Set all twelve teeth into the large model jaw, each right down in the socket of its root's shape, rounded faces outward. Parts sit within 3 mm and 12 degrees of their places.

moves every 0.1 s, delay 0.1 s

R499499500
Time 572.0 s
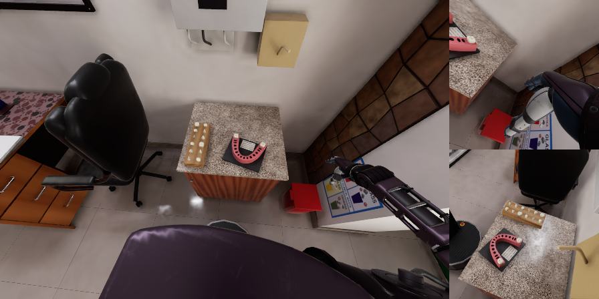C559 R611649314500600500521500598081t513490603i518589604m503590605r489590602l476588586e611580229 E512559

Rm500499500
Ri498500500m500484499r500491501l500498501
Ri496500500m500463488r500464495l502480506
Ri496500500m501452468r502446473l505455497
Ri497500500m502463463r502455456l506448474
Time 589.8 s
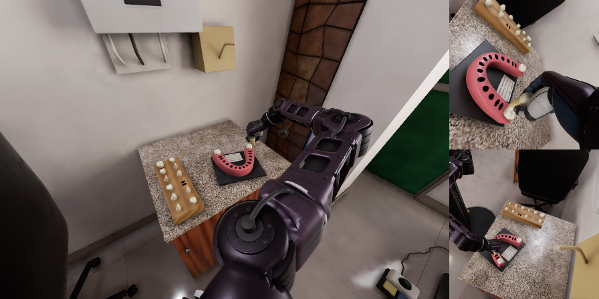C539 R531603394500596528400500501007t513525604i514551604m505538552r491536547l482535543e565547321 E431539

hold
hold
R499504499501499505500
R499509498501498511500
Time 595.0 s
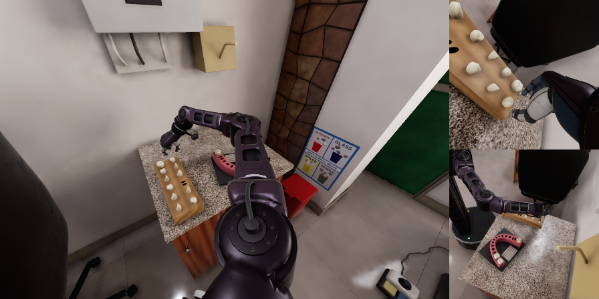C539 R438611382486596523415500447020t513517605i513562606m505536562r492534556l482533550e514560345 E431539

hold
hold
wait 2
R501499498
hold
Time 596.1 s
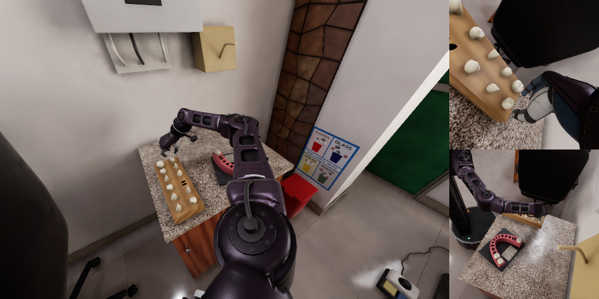C539 R437612381485596524415500447020t513517605i513562606m505536562r492534556l482533550e513561345 E431539

R500516499
R500519499
R500517499t500502500i500498500
R500512499t500507499i500494499m500500499r500500499l500500499
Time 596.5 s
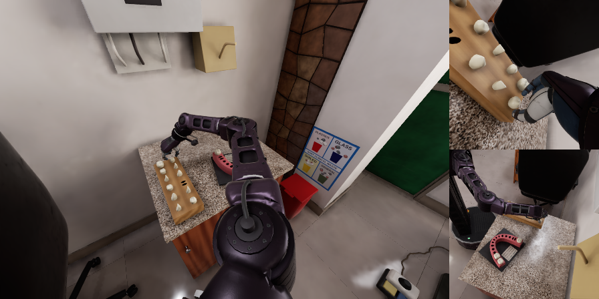C539 R437618381485596523415500447020t513517605i513562606m505536562r492534556l482533550e512563345 E431539

R500507499t500503500i500496500m499500500r500500499
Rt500505499i500495499m500500499
Rt500499500i500500501m500500501r500500501
Ri500501500r500500501
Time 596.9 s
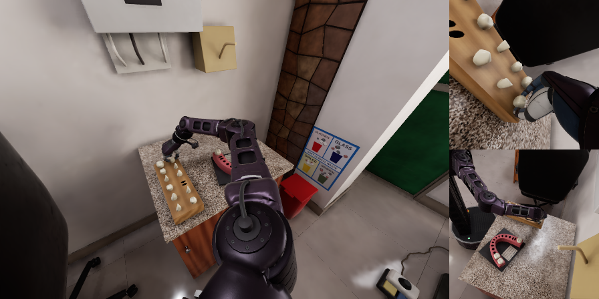C539 R437621382485596524415500447012t513522604i513557605m505536562r492534555l482533550e512564345 E431539

Rt500503500i500496500
Ri500494500
Rt500504500i500495500
Rt500499500i500499500
Rt501504499i501494498m500500499r500500499
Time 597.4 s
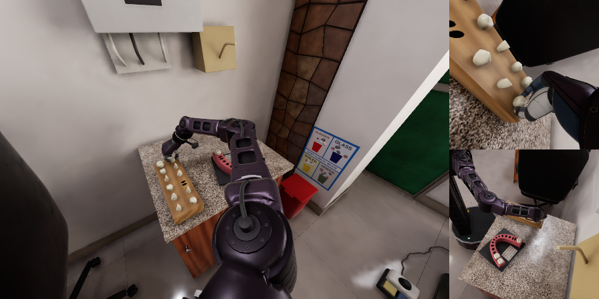C539 R437621382485596524415500447010t513523604i513555606m505536563r492534556l482533550e512564345 E431539

Rt501509498i502490497m500500497r500500497l500500498
Rt501513497i502488496l501500498
Rm500500497
Ri501488496m500500497r500500498l501501498
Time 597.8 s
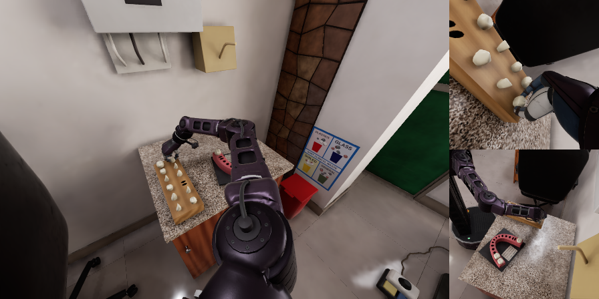C539 R437621382485596524415500447009t513524604i514554605m505536560r492534553l482533548e512564345 E431539

Rr500500498
Rt501512497m500500497r500500498l500500498
Rr500500498l500500498
hold
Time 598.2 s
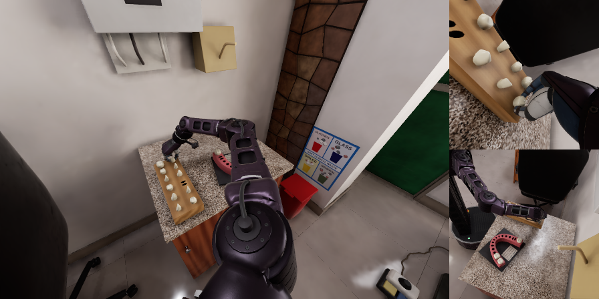C539 R437621382485596524415500447008t513524604i513554605m505537557r492533551l482533546e512564345 E431539

R500498499m500500498r500500498l500500498
R500489499
R500478498
R500468498m500501498r500501499l500501499e503487502
R502464499500501500500
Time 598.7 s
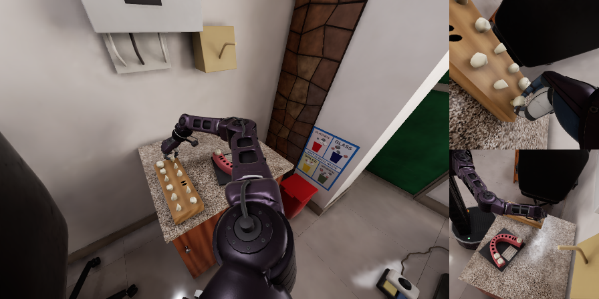C539 R437617381485596524415500447008t513524604i513554605m506537555r492533549l482533544e513563345 E431539

R514461500500503500500
R530463500500506500500
R548474501500510500500r499501499l500501499
R561488502499513500500
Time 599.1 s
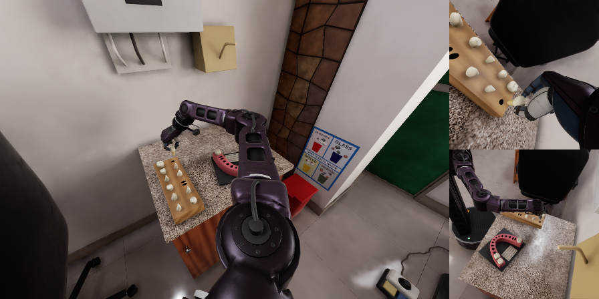C539 R442603382486596524413500450009t513524604i513554605m506538553r492534548l482534543e520557345 E431539

R567497503499514500500
R568499503499514500500
R566500502500513499500
R566500502500513499500e545496474
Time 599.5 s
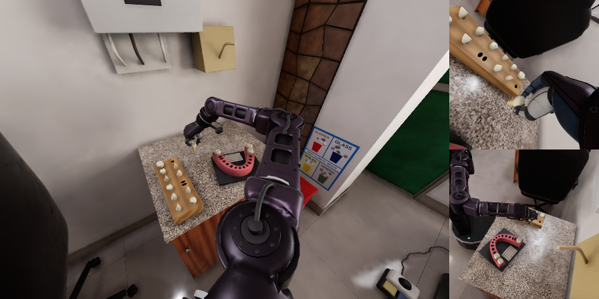C539 R468600383490596526406500467009t513524604i513554605m506538553r491535547l482535542e542555338 E431539

R567500503500514499500
R567500503499514500500
R567500503499514500500
R565499503500513500500
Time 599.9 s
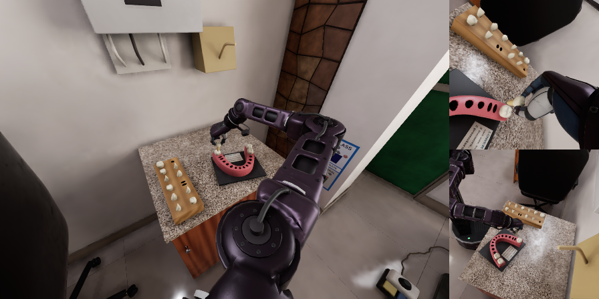C539 R495600385496596528401500486009t513524604i513554605m506538553r491535547l482535542e560553326 E431539

R565500503500513499500
R561501503500513499500
R548503502500511499500
R532506501500507499500
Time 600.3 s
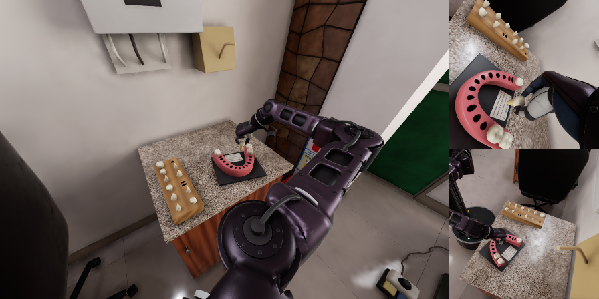C539 R521600386501596528400500504009t513524604i513554605m506538553r491535547l482535542e570553315 E431539

R516505500
R505502500500501500500
hold
hold
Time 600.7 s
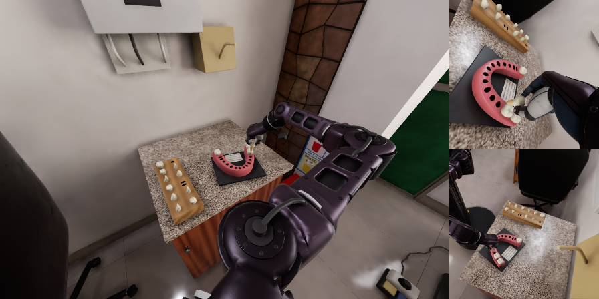C539 R531602387503596527401500511009t513524604i513554605m506538553r491535547l482535542e573554312 E431539

hold
hold
R497499500t501513496i502489497r500501499
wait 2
R498500499
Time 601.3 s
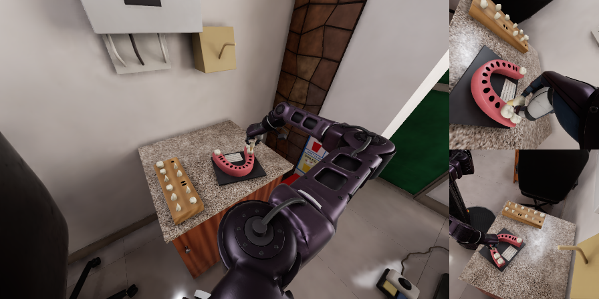C539 R530602387503596527401500511009t513525604i513554605m506538553r491536547l482535542e573554312 E431539

hold
hold
R499507500497500496500
R498515501495500493500
R498518501496500494500
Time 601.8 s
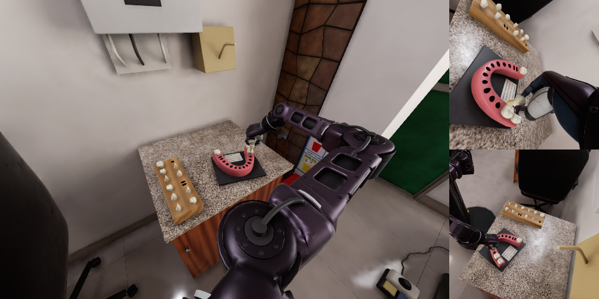C539 R530603387504596526401502511009t513525604i513554605m506538553r491536547l482535542e572554313 E431539

R498517500
R499515499
R499514499
R499514500
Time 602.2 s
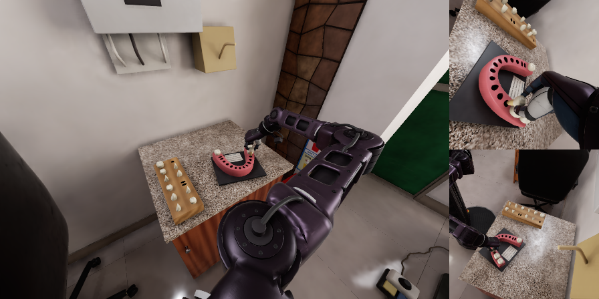C539 R530610387509597523401507510009t513525604i513554605m506538553r491536547l482535542e570554316 E431539

R499515500
R498513499
R498510499
R499507499
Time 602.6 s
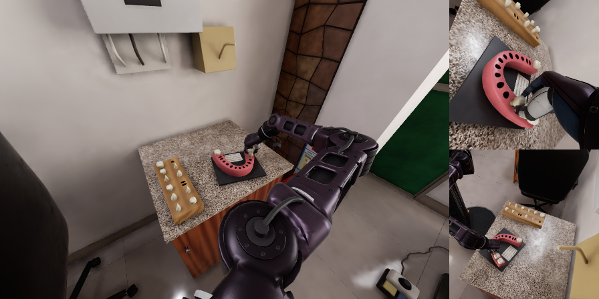C539 R530616387509597523401507511009t513525604i513554605m506538553r491536547l482535542e570557316 E431539

R499504499t500509498i501491498
R499502499t500503499i500497499
Rt500499500i500501500
Rt500497500i500503500
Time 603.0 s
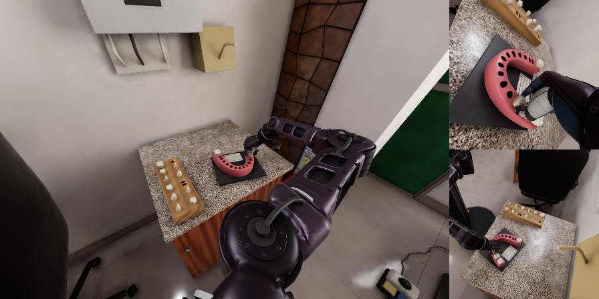C539 R530618387509597523401507510009t512524604i513554605m506538553r491536547l482535542e570558316 E431539

Rt500496500i500504500
hold
Rm500499502r500500501l500500501
Rm500500505r500498505l500499503
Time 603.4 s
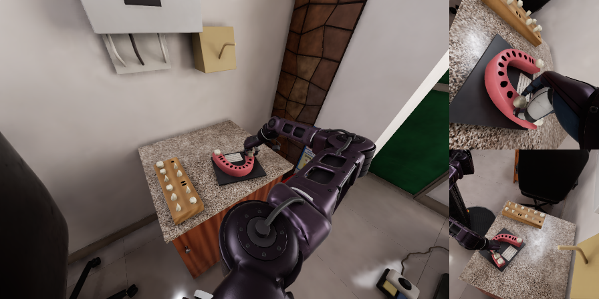C539 R530618387509597523401507510015t512520604i513559605m506538553r491536547l482535542e570558316 E431539

Rm500500505r500499504l501498505
Rt500499500m500500505r500498504l500499503
Rm500500505r500499504l501498503
Rm500499503r500499504l501499502
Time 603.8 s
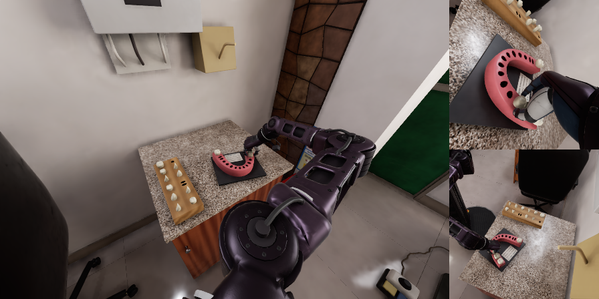C539 R530618387509597523401507510016t512520604i513559605m506537559r491534551l482534546e570558316 E431539

Rm500500503r500501503l501499502
Rr500500502
R499493499t501497500i500503500r500500501l500500501
R499482499l500500501
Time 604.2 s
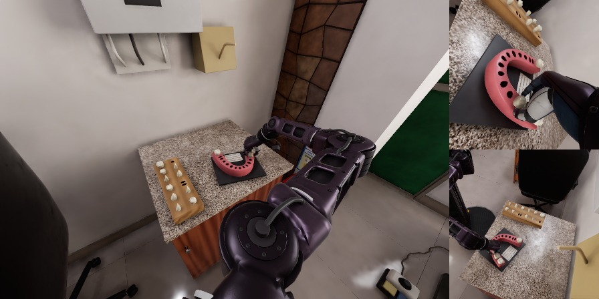C539 R530618387509597523401507510016t512519604i513559605m506537562r492534555l482532549e570558316 E431539

R490475491500497500500t500498500
R475474476499492501500
R462481463498488501500
R455490455498486501500l500500501
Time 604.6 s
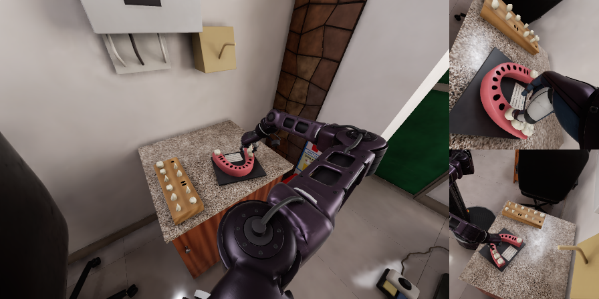C539 R524609381507597523400506504020t513517604i513562605m506537562r492533555l482532549e571554314 E431539

R451497452497485502500
R450500451497484502500
R449500450497484502500
R449500450497484501500
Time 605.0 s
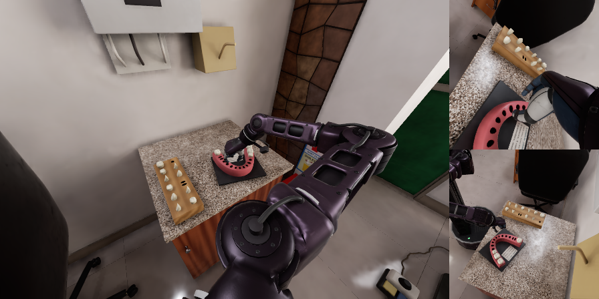C539 R505607363501598521402505483020t512517604i513562605m506537562r492533555l482532550e572551313 E431539

R449500450496484501500
R449501450496484501500
R449501452496484501500
R451503453497484501500
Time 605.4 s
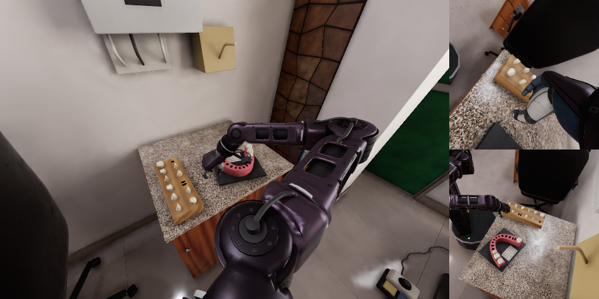C539 R486608343496599516408503462020t512517604i513562605m506537562r492533555l482532550e567550319 E431539

R458507460497487501500
R471513471498491501500
R483513483499495501500
R493508492
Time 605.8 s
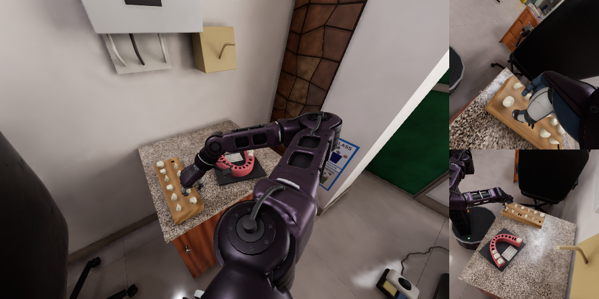C539 R471611329493599512415501447020t512517604i513562605m506537562r492533555l482532550e557550329 E431539

hold
R500500499
hold
R499501500
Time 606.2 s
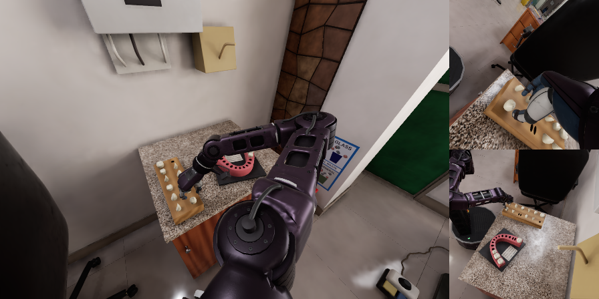C539 R470613328493599512415500447020t512517604i513562605m506537562r492533555l482532550e555551331 E431539

R499508500
R499515500
R499519499
R499518499t500503500i500496500
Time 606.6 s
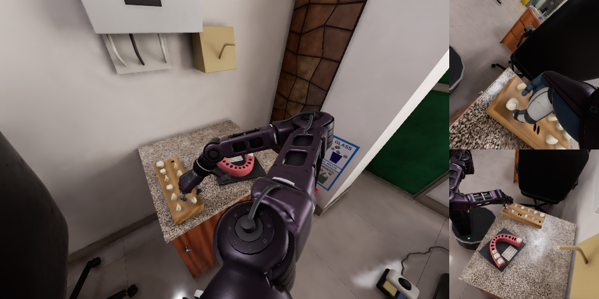C539 R470616328493599512415500447020t512517604i513562605m506537562r492533555l482532550e554551331 E431539

R500513499t500504500l500500499
R500507499t500503500i500497500l500501500
Rt500504499i500496499
Rt500499500i500499500
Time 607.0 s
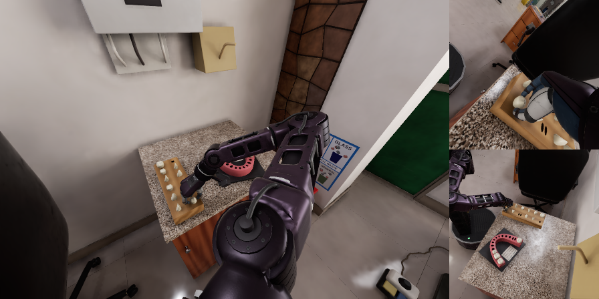C539 R470621328493599512415500447015t513520604i513559605m506537562r492533555l482533550e552552332 E431539

Rt500500501
Rt500502501i500497501
Rt500504500i500496500
Rt500506500i500494500
Rt500505500i500493500
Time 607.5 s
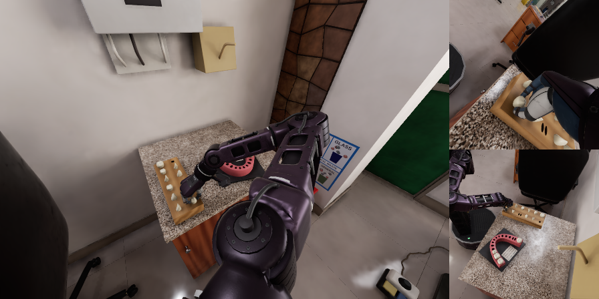C539 R470621328493599512415500447011t513522605i513555606m506537562r492533555l482533550e552552332 E431539

Rt500504499i500494499
Rt501509497i502490496m500500498r500501498l501500498
Rt501514496i502487495m500500497r500500497
Rt501514496
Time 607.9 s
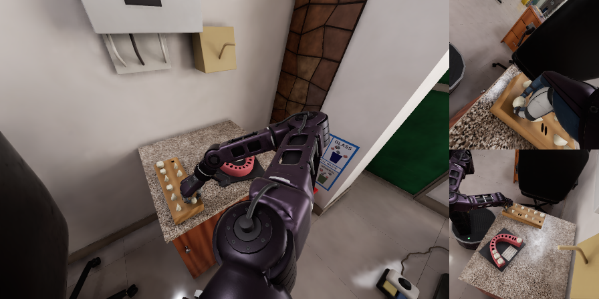C539 R470621328493599512415500447010t513523605i513553605m506537562r492534554l482533549e552552332 E431539

Rt501515496i502488496m500500497r500500498l500500498
R499500499m500500497r500500498l500500498
Rr500500498
Ri502487496m500500497r500500498l500500498
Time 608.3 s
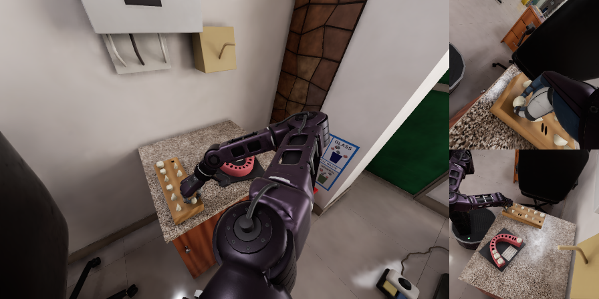C539 R470621328493599512415500447009t512524605i513553605m506537558r492534552l482533547e552552332 E431539

hold
Rm500500498r500500498l500501498
Rm500500498r500501498
hold
R500500499m500500498r500501498l500501498
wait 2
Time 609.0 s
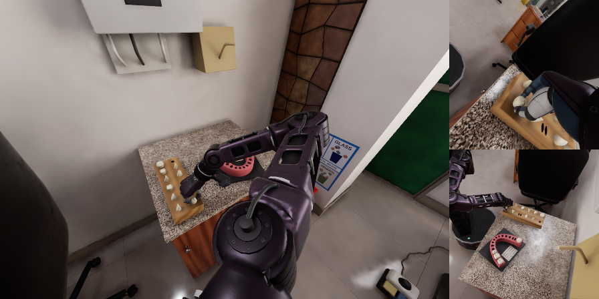C539 R470621328493599512415500447009t512524605i513553605m506537554r492534548l482535544e552552332 E431539

hold
R499490499t502514496m500501499r500501500e505502497
R499478499
R500468499
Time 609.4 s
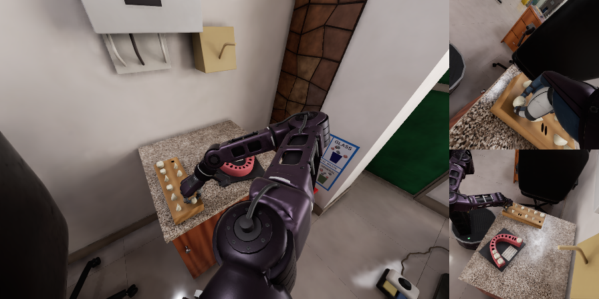C539 R470620328493599512415500447009t512524605i513553605m506537553r492535547l482535543e553552332 E431539

R501465501500501500500
R510462509500504500500
R521464519499509500500
R534476531499514500500e529498473
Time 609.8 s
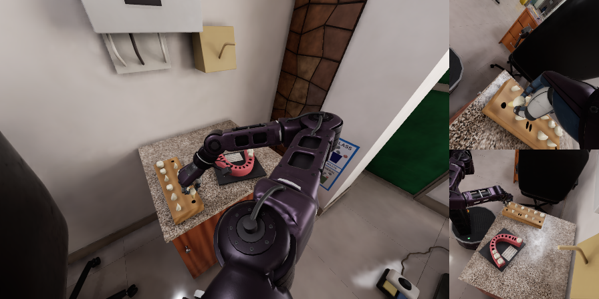C539 R472606329493599512414500449009t513524605i513553605m506538552r492535547l482535543e558550328 E431539

R543490540500517500500e528500471
R548498544500519500500e527501470
R549500545500520499500e520501475
R549500545500520499500
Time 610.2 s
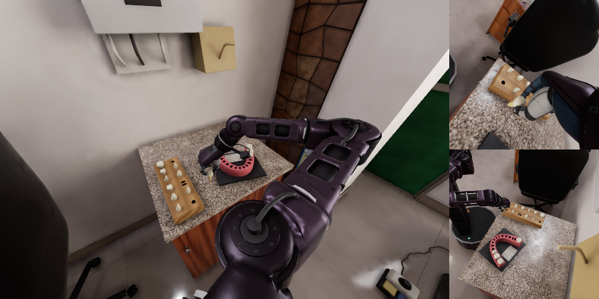C539 R488600344495599513405499469009t513524605i513553605m506538552r492535547l482535543e569550317 E431539

R549500545501520499500
R549499545501520499500
R549500545501520499500
R547501544500519499500
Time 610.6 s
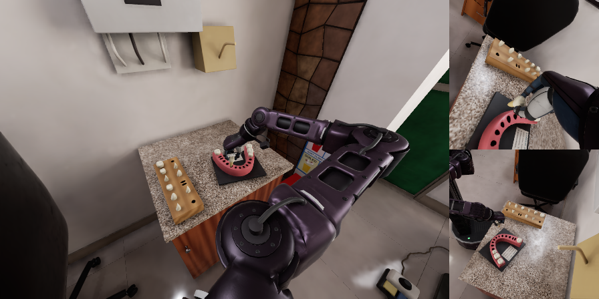C539 R508599362499599513400499496009t513524605i513553605m506538552r492535547l482535543e574550310 E431539

R544502542500518499500
R534504533501515499500
R523506523501511499500
R511504511
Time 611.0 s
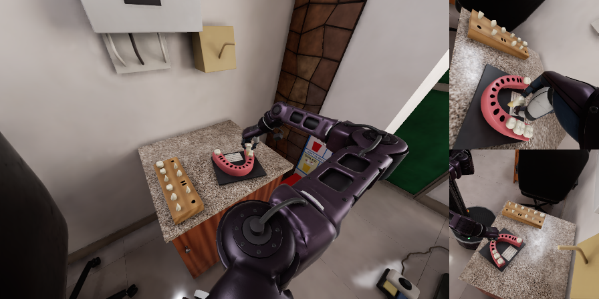C539 R526600378502599513402499520009t513524605i513553605m506538552r492535547l482535543e574552310 E431539

R503502504
hold
hold
hold
hold
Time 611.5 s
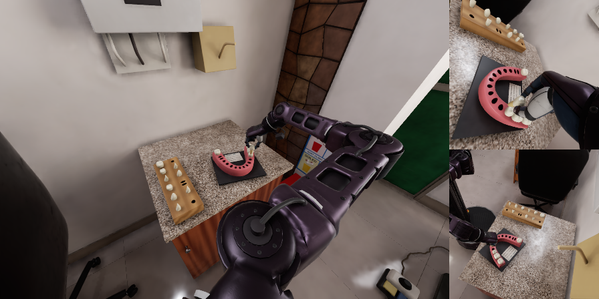C539 R529602382503599513403500525009t513524605i513553605m506538552r492535547l482535543e574552311 E431539

hold
R498499500
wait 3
R498506500498500497500
R498514500496500495500
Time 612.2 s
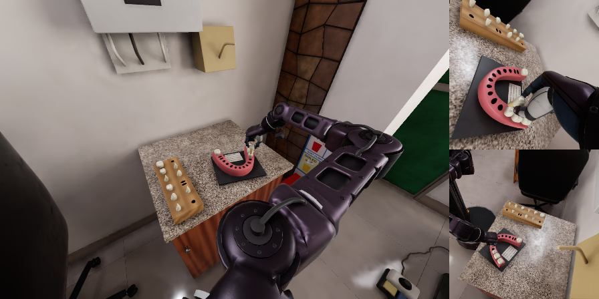C539 R529602382503599513403500525009t513524605i513553605m506538552r492535547l482535543e573552311 E431539

R498517500
R499517500
R499515499500500499500
R499515499
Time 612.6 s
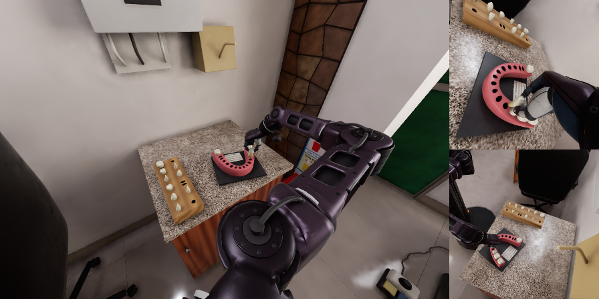C539 R529608382508599509403505525009t513524605i513553605m506538552r492535547l482535543e572553313 E431539

R498515499
R499515500
R499512500
R499510499
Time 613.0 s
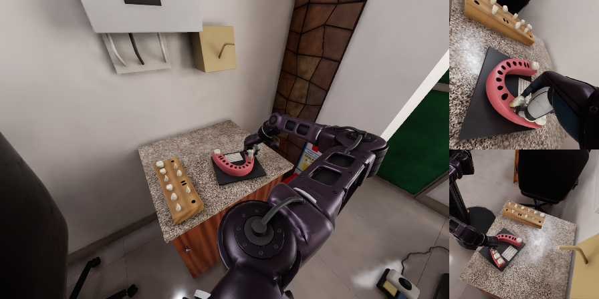C539 R529614382508599509403506525009t513524605i513553605m506538552r492535547l482535543e571555314 E431539

R499507499
R499505499t501511497i502490497
Rt500504499i500497499
Rt500499500i500501500
